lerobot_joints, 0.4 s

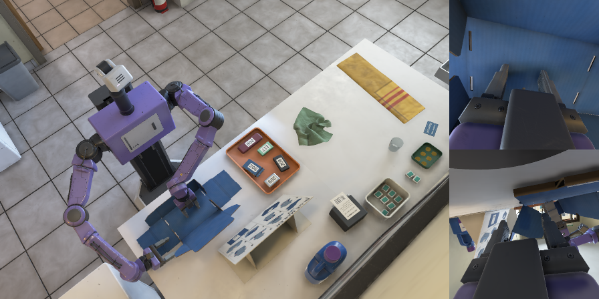R joints 75 50 84 63 6 -85 100, 580 -210 43, -1 93 -37, -100 -2 -1, 65. L joints 107 7 60 94 -70 -72 107, 495 -32 18, 27 1 -96, 2 -100 0, 59. Torso joints 736. Base. Camera 1125 -176 1637, -42 26 -87, 63 77 -8
{"right_j1.pos": 74.7, "right_j2.pos": 49.7, "right_j3.pos": 84.3, "right_j4.pos": 62.6, "right_j5.pos": 6.5, "right_j6.pos": -84.8, "right_j7.pos": 99.5, "right_grip.pos": 69, "left_j1.pos": 107.3, "left_j2.pos": 6.7, "left_j3.pos": 60.4, "left_j4.pos": 93.8, "left_j5.pos": -70.2, "left_j6.pos": -71.7, "left_j7.pos": 107.3, "left_grip.pos": 63, "t1.pos": 735.9, "forward.pos": 0.0, "left.pos": 0.0, "turn_left.pos": 0.0}

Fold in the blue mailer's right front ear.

{"right_j1.pos": 77.3, "right_j2.pos": 72.9, "right_j3.pos": 80.6, "right_j4.pos": 89.9, "right_j5.pos": -2.8, "right_j6.pos": -79.7, "right_j7.pos": 99.0, "right_grip.pos": 69, "left_j1.pos": 106.2, "left_j2.pos": 6.3, "left_j3.pos": 59.8, "left_j4.pos": 92.9, "left_j5.pos": -70.3, "left_j6.pos": -71.3, "left_j7.pos": 107.0, "left_grip.pos": 63, "t1.pos": 733.7, "forward.pos": 0.0, "left.pos": 0.0, "turn_left.pos": 0.0}
